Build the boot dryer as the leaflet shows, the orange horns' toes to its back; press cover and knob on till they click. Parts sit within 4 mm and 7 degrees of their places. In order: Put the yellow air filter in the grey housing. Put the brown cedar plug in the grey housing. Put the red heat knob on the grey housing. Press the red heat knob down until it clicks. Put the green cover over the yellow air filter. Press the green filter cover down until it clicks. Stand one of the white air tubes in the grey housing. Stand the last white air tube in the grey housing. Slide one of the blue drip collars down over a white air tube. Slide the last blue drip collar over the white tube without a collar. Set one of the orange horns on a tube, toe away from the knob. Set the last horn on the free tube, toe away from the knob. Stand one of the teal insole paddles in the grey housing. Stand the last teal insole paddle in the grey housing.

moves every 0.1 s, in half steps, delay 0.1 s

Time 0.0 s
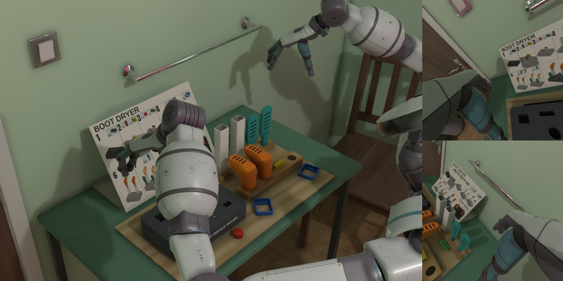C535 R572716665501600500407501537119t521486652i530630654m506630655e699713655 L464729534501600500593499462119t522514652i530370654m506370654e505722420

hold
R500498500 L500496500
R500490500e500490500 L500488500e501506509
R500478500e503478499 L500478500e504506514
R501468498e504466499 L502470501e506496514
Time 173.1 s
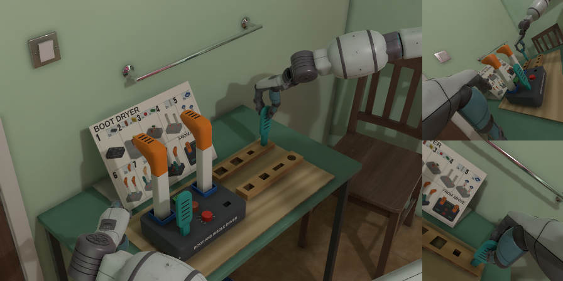C535 R554754654497600502429496570014t522539653i530572655m506575655e683665619 L450743484500591542501542409119t522514652i530370654m506370654e547708390

Rt499504500i500493499m500494500
Rt500499500i500499499m500494500
Rt500502499i500496498m500499499
Rt501513496i499490497m500498498
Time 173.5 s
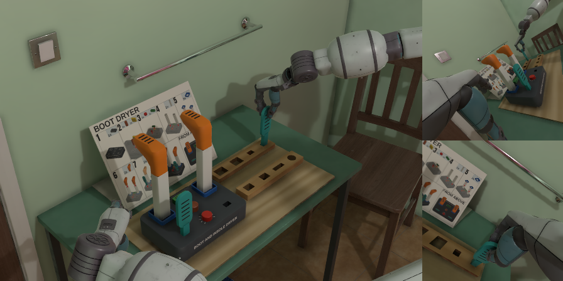C535 R554754654497600502429496570009t521539654i530568655m506569655e683665619 L450743484500591542501542409119t522514652i530370654m506370654e547708390

Rt502524493i499484495m500495497
Rt503531489i499480492m501491496
R500498500i499480491
R502488501i499479491
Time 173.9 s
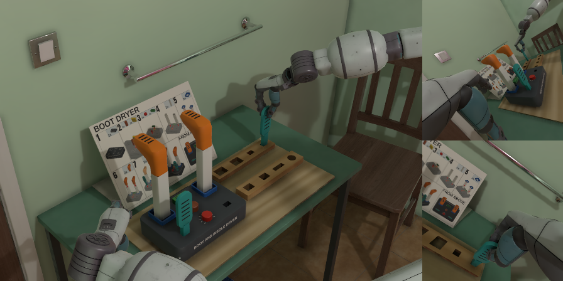C535 R554754654497600502429496570006t521541653i530567655m506570654e683665619 L450743484500591542501542409119t522514652i530370654m506370654e547708390

R500472500m500491496
R499456497
R495448488
R486454460
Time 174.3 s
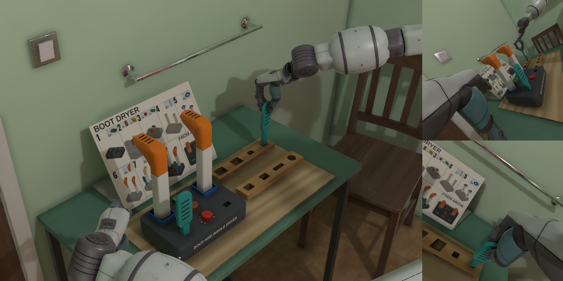C535 R554747653497600502429496570006t521541653i533565655m506570655e684663619 L450743484500591542501542409119t522514652i530370654m506370654e547708390

R475468429e487490500
R466478409e477494499
R463476406e471500499
R464480404t504530489e465504497
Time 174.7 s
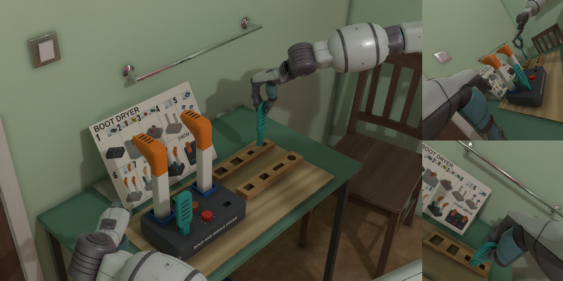C535 R548740638496600502429496570006t521541653i533565655m506570655e682661620 L450743484500591542501542409119t522514652i530370654m506370654e547708390

R466480405502500501500e461504496
R464474404e458502495
R464480402e452504493
R464480404e449506490
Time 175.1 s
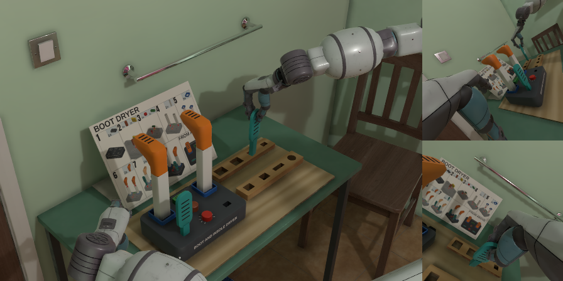C535 R540735617496600503429495570006t521541653i533565655m506570655e674662619 L451743484500591542501542409119t522514652i530370654m506370654e547708390

R464478404e447504489
R464478404t505530488e442504485
R466482405e438506484
R464476404e437502482
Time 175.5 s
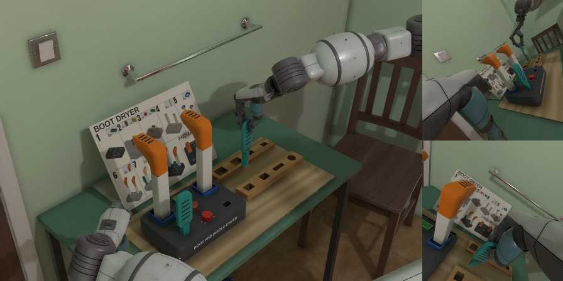C535 R532731596496600503429495570006t521541653i533565655m506570655e662663616 L451743484500591542501542409119t522514652i530370654m506370654e547708390

R466480405e433504478
R464478402e430502475
R464480402e429502473
R464484404e428504468
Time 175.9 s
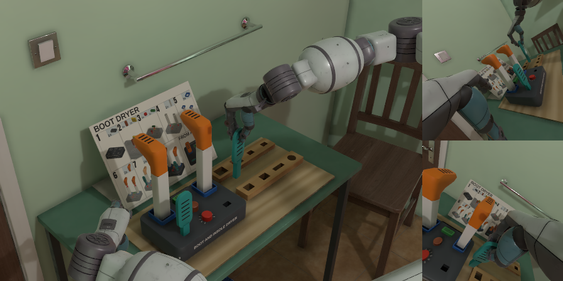C535 R525726575496600503429495570006t522541653i533565655m506570655e648664612 L450743484500591542501542409119t522514652i530370654m506370654e547708390

R466494409e431508465
R475520433502500501500e449516471
R486546460t506530489
R494550481
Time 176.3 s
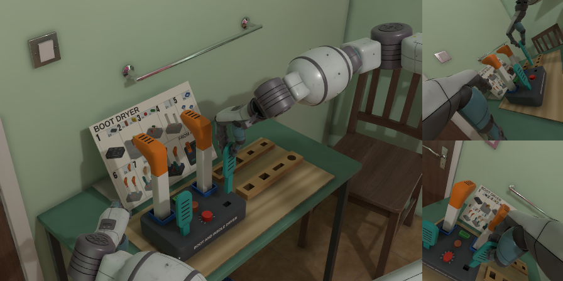C535 R518728558496600504429494570006t522541653i533565655m506570655e634666605 L450743484500591542501542409119t522514652i530370654m506370654e547708390

R497534495
R500516500
hold
hold
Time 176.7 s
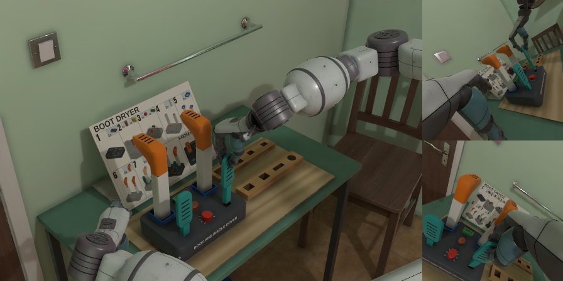C535 R518734557496600504429494570006t522541653i533565655m506570655e632670603 L450743484500591542501542409119t522514652i530370654m506370654e547708390

Ri495479490
hold
hold
hold
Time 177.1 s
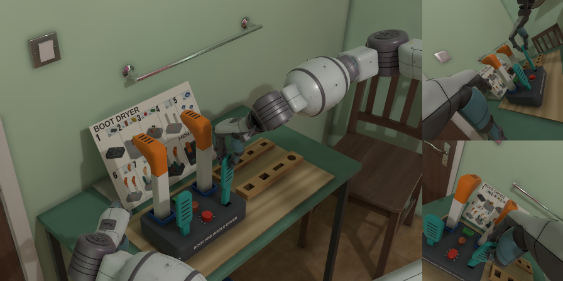C535 R518734556496600504429494570006t523540653i536564655m506570655e632670603 L450743484500591542501542409119t522514652i530370654m506370654e547708390

R499502502500504500500
R499504502499510497500i492479490m500490495
R499506504499514497500
R499506504499514497500
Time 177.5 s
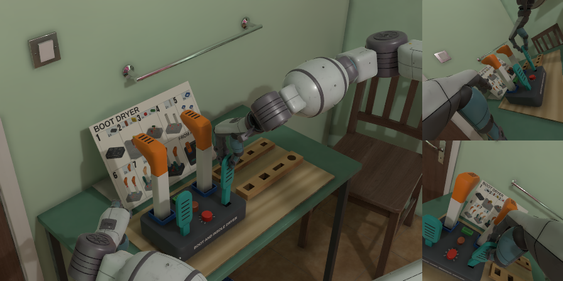C535 R518735557497600504432495573006t523540653i535565655m506570655e631671602 L451743484500591542501542409119t522514652i530370654m506370654e547708390

R499508504499512497500
R499508502501510498500
R499510502500506500500e491500495
R497514501
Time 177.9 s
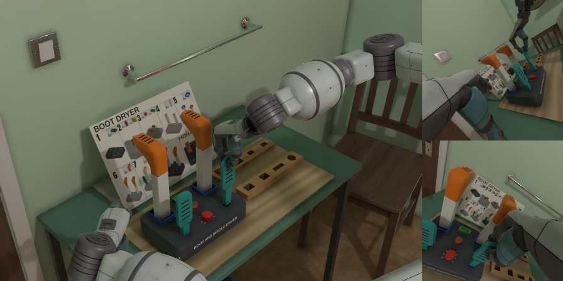C535 R518737557499600503439497579006t523541653i533565655m505569654e629672600 L450743484500591542501542409119t522514652i530370654m506370654e547708390

R499518502
R500522500
R500524500
R500524500
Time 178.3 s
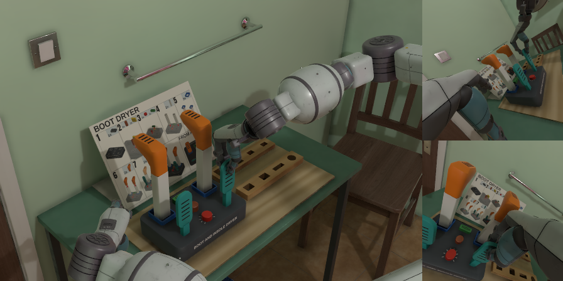C535 R517741558499600503439497579006t523541653i533565655m505569654e629673600 L450743484500591542501542409119t522514652i530370654m506370654e547708390

R500524500
R500522500
R500510500
R500500500
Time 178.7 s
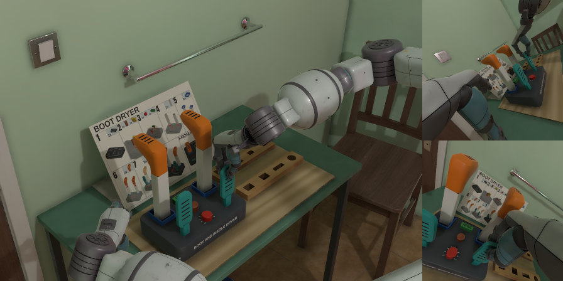C535 R517745558498600503439496579006t523541653i533565655m505569654e629676599 L450743484499591542501542409119t522514652i530370654m506370654e547708390

R500500500
hold
hold
hold
Rt504524492i495482492m501493497
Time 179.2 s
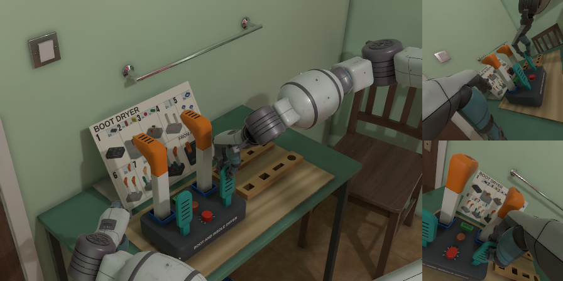C535 R517745558499600503439497579006t523541653i533565655m505569654e629676599 L450743484500591542501542409119t522514652i530370654m506370654e547708390

Rt501508498i498494498m500497499
Rt500499500i501500500m500501500
Ri503500500
Rt501500500i501500500m500502500
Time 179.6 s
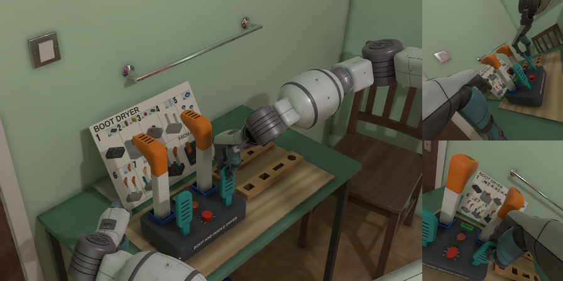C535 R517745558498600503439497579008t522539654i532566656m505569654e629676599 L450743484500591542501542409119t522514652i530370654m506370654e547708390

Rt501500500i501501500
Rt501498500i501503500m500503500
Rt500495500i501511500m500506500
Rt499492499i499516499m500509500
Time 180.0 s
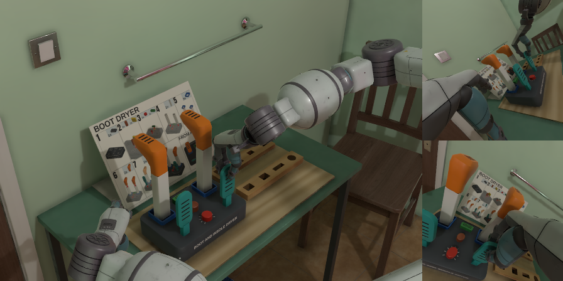C535 R517745558498600503439497579012t523538654i534568656m505572654e629676599 L450743484500591542501542409119t522514652i530370654m506370654e547708390

Rt499492499i498514499m500511500
Rt499491499i497511499m500511500
Rt500495500
Rt500498500
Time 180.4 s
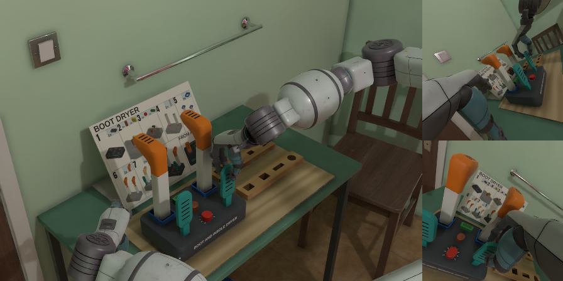C535 R517745558498600503439497579036t522528653i532585655m505584654e629676599 L450743484500591542501542409119t522514652i530370654m506370654e547708390

Rt500501500i499501500
hold
hold
hold
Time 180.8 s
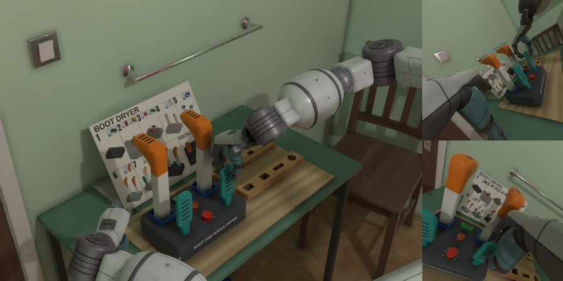C535 R517745558498600503439497579040t522527653i530588654m505588654e629676599 L450743484500591542501542409119t522514652i530370654m506370654e547708390

hold
R500498500
R500486500e497488501
R500472500e497480503
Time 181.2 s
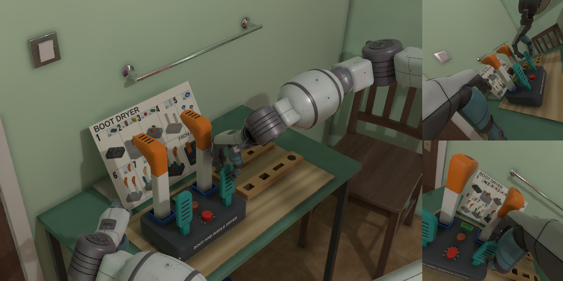C535 R517745558498600503439497579040t522527653i530588654m505588654e629676599 L450743484500591542501542409119t522514652i530370654m506370654e547708390

R500450500e498474506
R508440502e503472509
R529440522
R553454543
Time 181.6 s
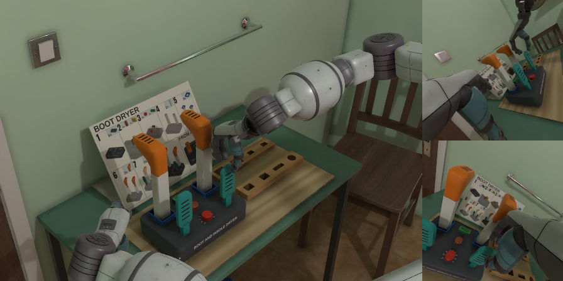C535 R518735558498600503439496579040t522527653i530588654m505588654e629671601 L450743484500591542501542409119t522514652i530370654m506370654e547708390

R574470556
R580476559e584478544
R581480562e588474541
R579480561e591476538
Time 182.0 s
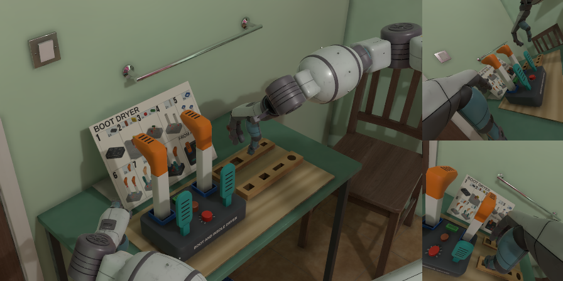C535 R532727569498600503439496579040t522527653i530588654m505588654e645666610 L451743484500591542501542409119t522514652i530370654m506370654e547708390

R578482559e593480532
R576482558e593480526
R569486552e584480519
R558494542
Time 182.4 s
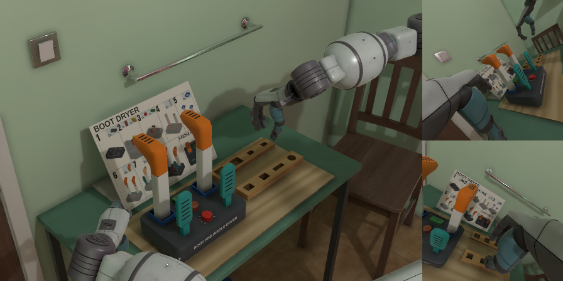C535 R549723581498600503439496579040t522527653i530588654m505588654e666661617 L450743484500591542501542409119t522514652i530370654m506370654e547708390

R535508528
R515518513
R503516503
hold
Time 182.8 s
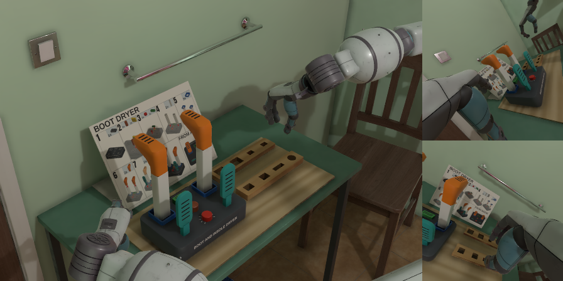C535 R558724588498600503439497579040t522527653i530588654m505588654e677660619 L451743484500591542501542409119t522514652i530370654m506370654e547708390

R500500500
hold
hold
hold
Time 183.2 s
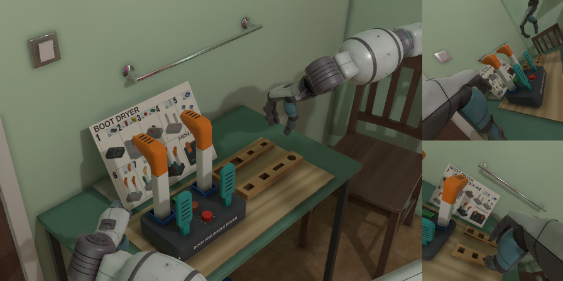C535 R558725588498600503439497579040t522527653i530588654m505588654e677660619 L450743484500591542501542409119t522514652i530370654m506370654e547708390

hold
hold
hold
hold
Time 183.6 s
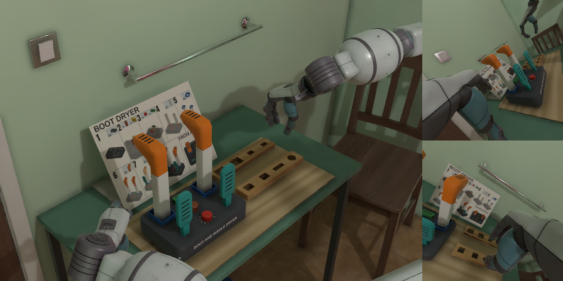C535 R558725588498600503439497579040t522527653i530588654m505588654e677660619 L450743484500591542501542409119t522514652i530370654m506370654e547708390

hold
hold
hold
hold
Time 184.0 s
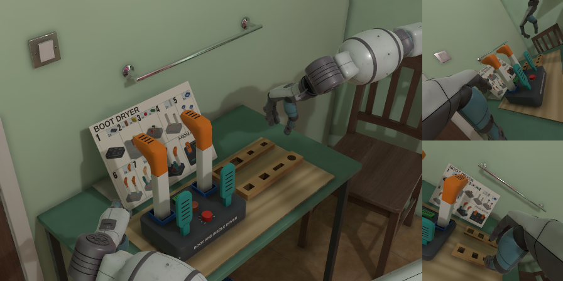C535 R558725588498600503439497579040t522527653i530588654m505588654e677660619 L450743484500591542501542409119t522514652i530370654m506370654e547708390

done
